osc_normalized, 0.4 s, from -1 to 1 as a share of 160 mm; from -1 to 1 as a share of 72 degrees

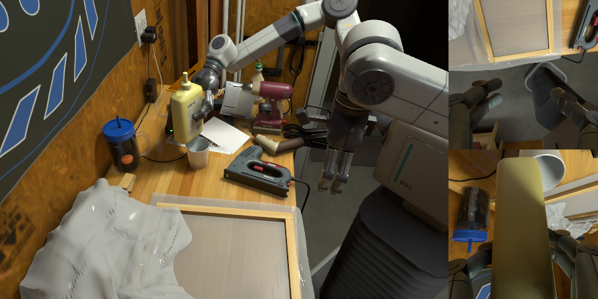R 488 -627 201, 77 27 -58, -33 94 0, 47, tips 0 -34 145, 12 30 146, -12 30 146. L 485 -131 340, 0 0 -100, -81 -58 0, 66, tips 0 47 146, 12 -36 147, -12 -36 147. Camera 899 65 754, -47 -58 -66, -79 61 2

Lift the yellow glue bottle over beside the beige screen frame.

[-0.013, 0.587, 0.012, 0.001, 0.000, 0.131, 0.50, 0.000, 0.000, 0.000, 0.000, 0.000, 0.000, 0.000, 0.000, 0.000, 0.001, -0.001, 0.002, -0.003, 0.006, -0.603, 0.29, 0.000, -0.066, -0.006, 0.000, 0.029, -0.006, 0.000, 0.029, -0.006]
